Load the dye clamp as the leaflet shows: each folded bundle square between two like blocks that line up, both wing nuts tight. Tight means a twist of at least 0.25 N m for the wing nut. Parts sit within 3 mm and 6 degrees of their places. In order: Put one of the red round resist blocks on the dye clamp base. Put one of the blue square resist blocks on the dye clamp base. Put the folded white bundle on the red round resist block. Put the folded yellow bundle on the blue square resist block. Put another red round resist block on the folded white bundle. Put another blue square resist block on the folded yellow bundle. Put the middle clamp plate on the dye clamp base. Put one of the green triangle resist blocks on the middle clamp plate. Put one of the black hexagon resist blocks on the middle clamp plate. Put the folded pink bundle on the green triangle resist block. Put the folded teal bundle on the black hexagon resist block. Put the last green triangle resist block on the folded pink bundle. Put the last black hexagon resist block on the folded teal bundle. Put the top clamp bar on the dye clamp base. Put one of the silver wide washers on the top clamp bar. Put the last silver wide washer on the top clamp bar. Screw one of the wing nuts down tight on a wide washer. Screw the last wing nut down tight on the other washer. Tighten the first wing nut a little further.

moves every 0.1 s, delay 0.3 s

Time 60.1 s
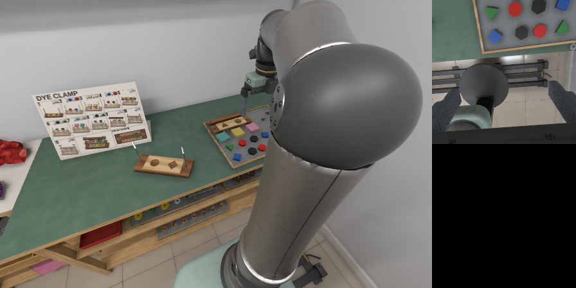C546 R533582367500600500592500539110e521520278

hold
R497494504
R494485509500499500500
R492480512500498500500
R492481511500498500500
R495488508
R498495503
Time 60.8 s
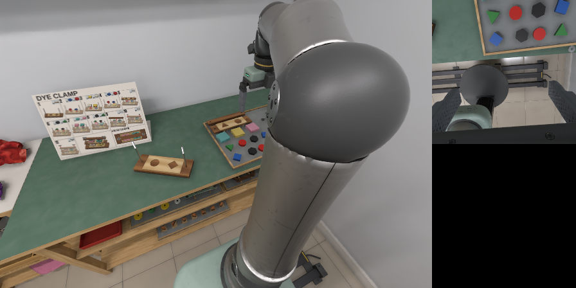C546 R531577370500600500592500539110e520520280

hold
hold
hold
B500495500
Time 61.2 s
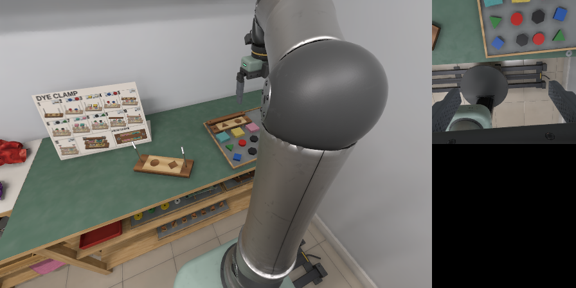C546 R529573373500600500591500541110e520520283

B500484500
B500469500
B500456500
B500447500
B500445499
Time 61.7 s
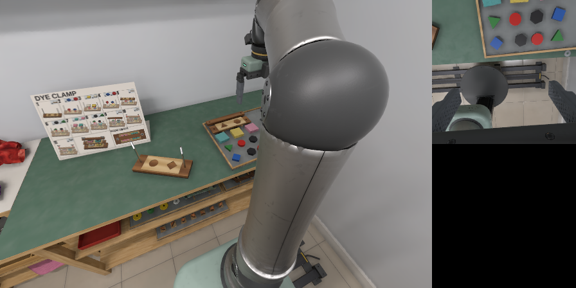C546 R529573373500600500591500541110e520520283

B500448499
B499456500
B499468500
B501483500
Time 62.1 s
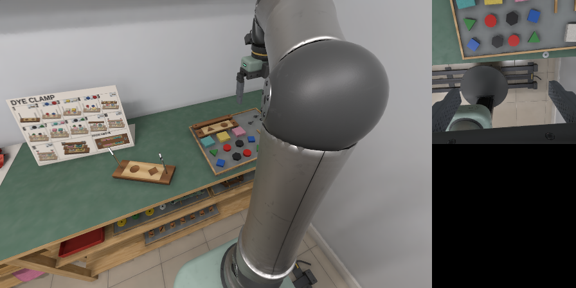C546 R529573373500600500591500541110e519520283

hold
hold
hold
hold
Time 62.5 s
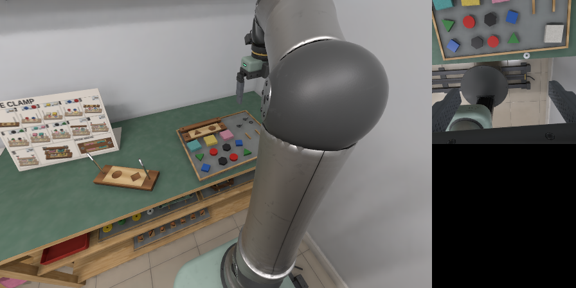C546 R529573373500600500591500541110e519520283

hold
R497505501
R493512502
R488522503
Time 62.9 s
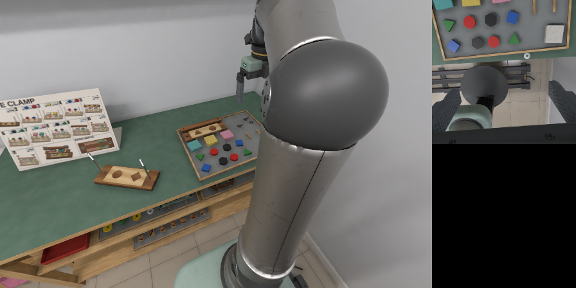C546 R529573373500600500591500541110e520520283

R483531505
R479538506
R477541506
R477541506
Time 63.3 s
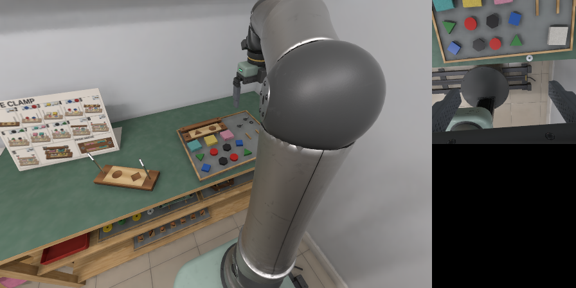C546 R527577373500600500591500541110e519520283

R476541506
R476542506
R477542506500499500500
R477541507
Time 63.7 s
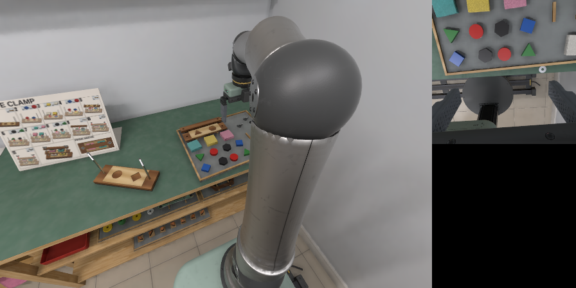C546 R516596376500600500591500541110e517521287

R477541507
R478540506
R480536505
R484527504
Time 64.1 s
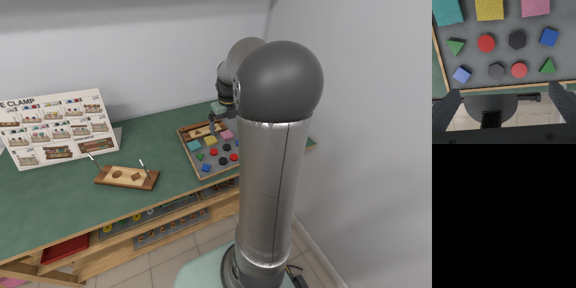C546 R506615379500600500591500541110e513524295

R489518503
R495509501
hold
hold
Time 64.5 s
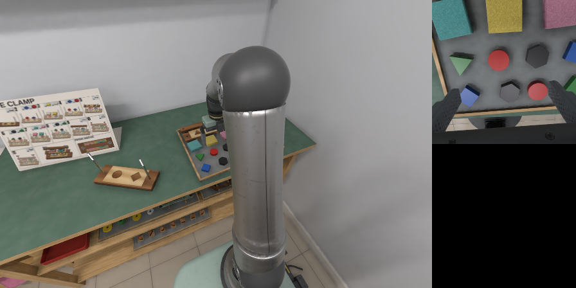C546 R497631382500600499591500541110e508527304

hold
R499511503500500500460
R497524505500500500460
R496534506500500500460
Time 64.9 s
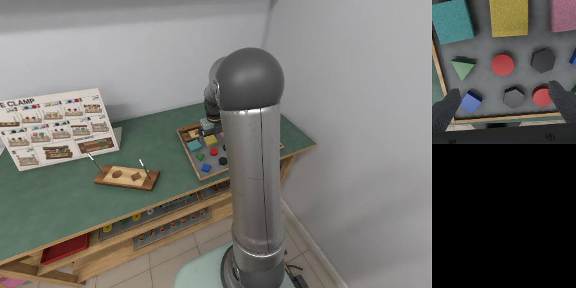C546 R496633382500600500591500541110e508528305

R497537505501500500480
R499532504
R499523501
R499511500
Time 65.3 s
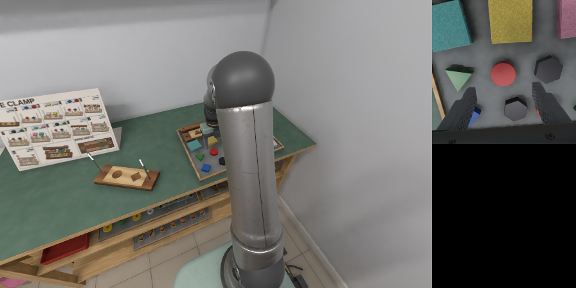C546 R495642384500600500591500541065e506531311

R500503500
hold
hold
R500500500500500500476
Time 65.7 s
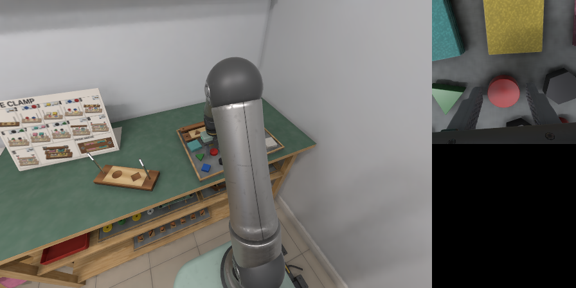C546 R494653385500600500591500541054e504535317

hold
hold
hold
R500498500
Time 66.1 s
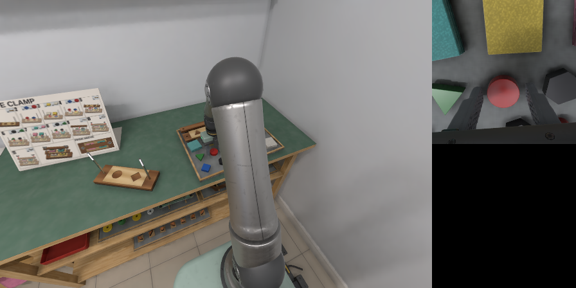C546 R494653385500600500591500541039e504535317

R500491500
R500483500
R500475500
R500471500
R500475500
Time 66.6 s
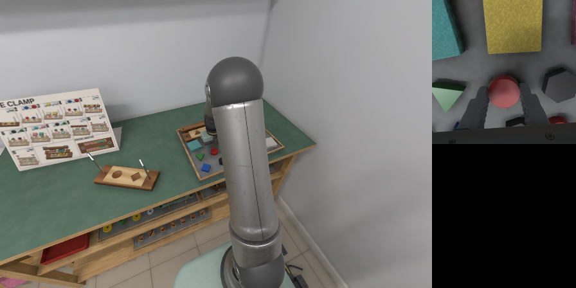C546 R495652385500600500591500541038e504534316

R500483500
R500492501
R500498500
hold
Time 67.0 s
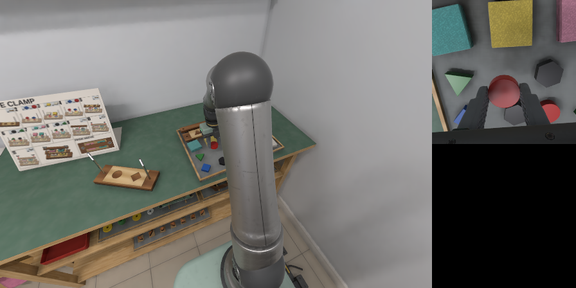C546 R494640385500600501591500541038e506531310

hold
R490495497500497500500
R479490493500494500500
R468485490500491500500
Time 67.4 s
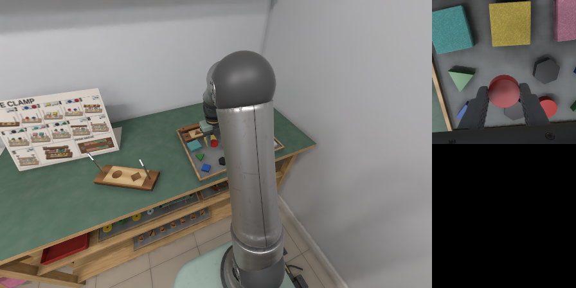C546 R494638385500600500591500541038e506530309

R461482487499489500500
R457479486500488500500
R456478486500488501500
R455479485499488501500
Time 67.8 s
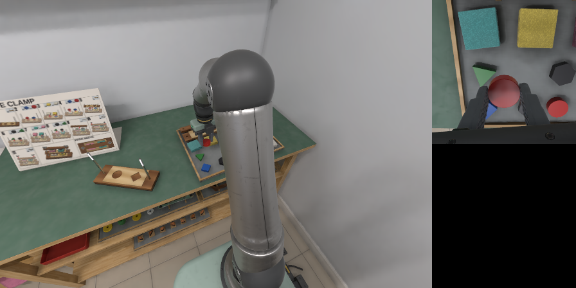C546 R484633381500600500586500551038e505529306

R455480485500488500500
R455480485500488500500
R455480485500488500500
R454483486500487500500
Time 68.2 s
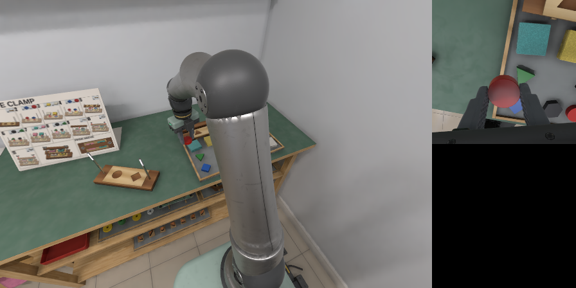C546 R466624376500600500576500564038e502528302

R453486485500487500500
R452489485500487500500
R451491484500487500500
R451494484500487501500
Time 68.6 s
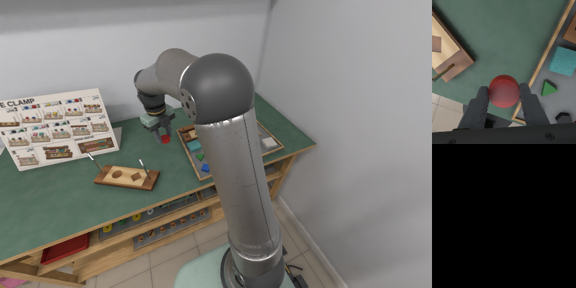C546 R443615368500600500560500580038e497528300

R452497484500486501500
R451499484500486500500
R451500484500487500500
R452503484500487500500
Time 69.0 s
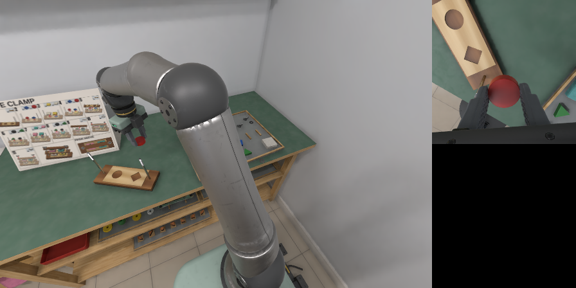C546 R421611362500600500543500590038e488532302

R455508485500487501500
R463521488500490501500
R476533492500494500500
R488539496500497500500
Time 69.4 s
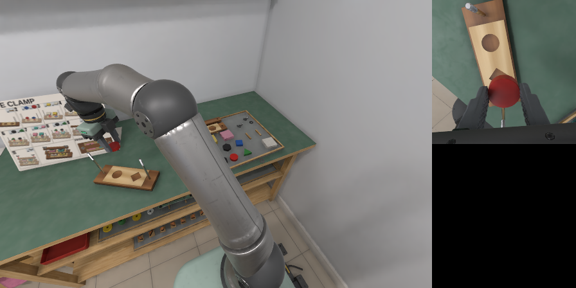C546 R400612354500600500523500597038e476539305

R496541499
R499541500
R500540500
R501532500
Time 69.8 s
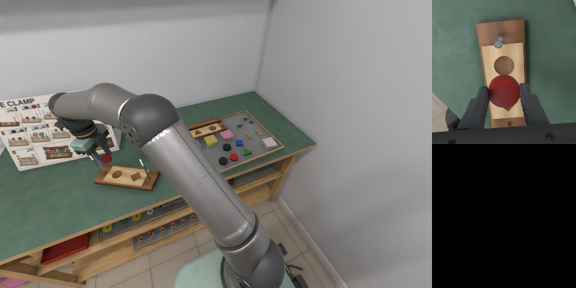C546 R390627351500600500515500599038e467546308

R500522501
R500511501
hold
hold
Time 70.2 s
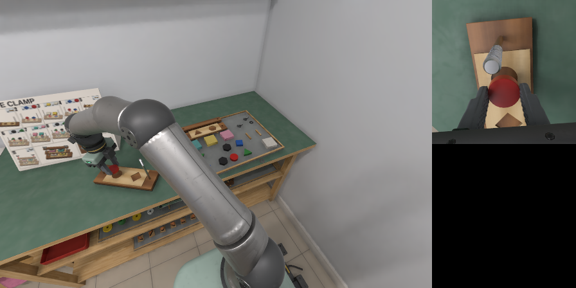C546 R390643352500600500515500599038e464550311

R500500500
hold
hold
R500507500
R500514499
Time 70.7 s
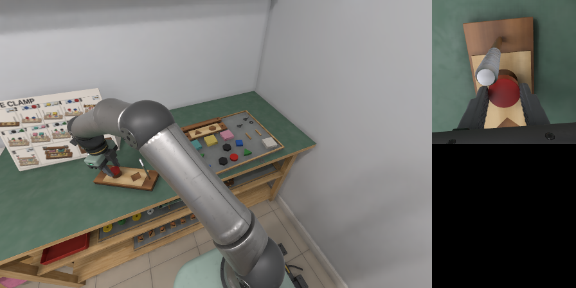C546 R390644352500600500515500599038e464551311

R500514499
R500510500
hold
R500502500
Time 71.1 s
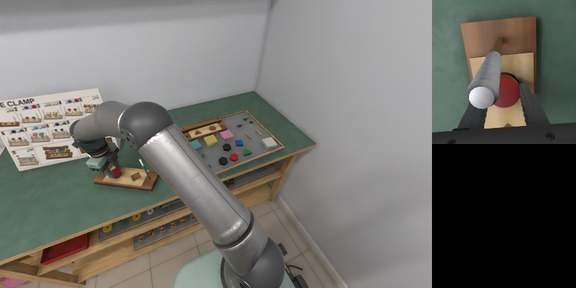C546 R390648351500600500515500599038e463552312

hold
hold
R500500500500500500514
hold
hold
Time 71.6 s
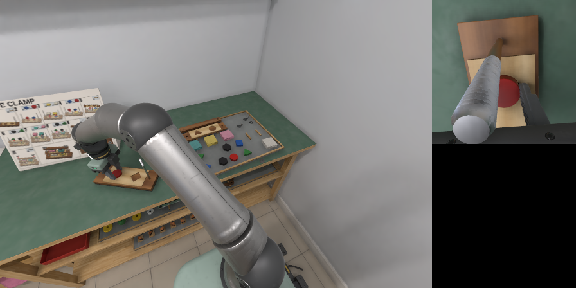C546 R390650352500600500515500599038e462553312

hold
R500494500
R500483500
R500469500
R500458500
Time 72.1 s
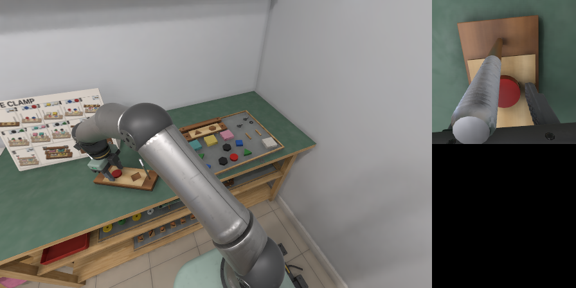C546 R390650351500600500515500599052e462553312

R500451500
R501449500
R508453501
R521458502500501500500
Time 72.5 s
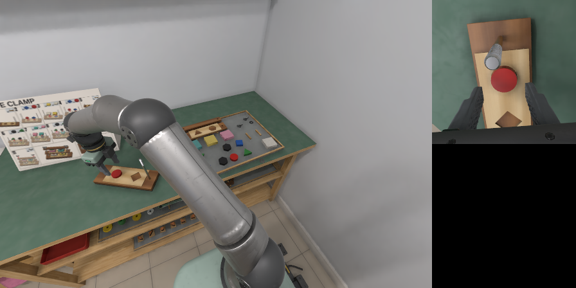C546 R390640351500600500515500599052e465549310

R535470503500502500500
R545485504500502500500
R550496505499502500500
R552500505499503500500
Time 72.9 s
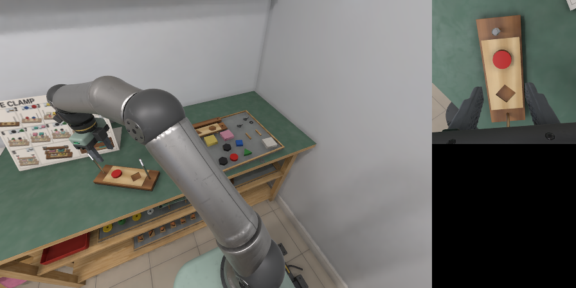C546 R395616352500600500516500599052e472542306

R552501505500503499500
R551501504500502499500
R551503504500502500500
R551506505500503500500
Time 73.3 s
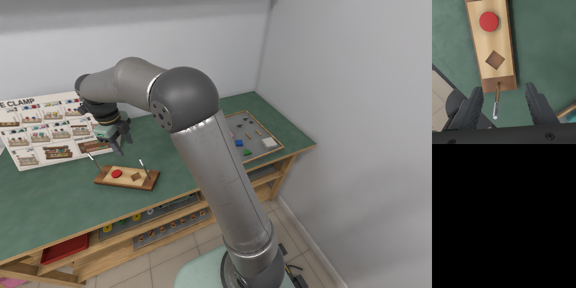C546 R413613353499600500519500598052e487532301

R551508505500503499500
R551510505500502499500
R550512505500502500500
R549514505500503500500
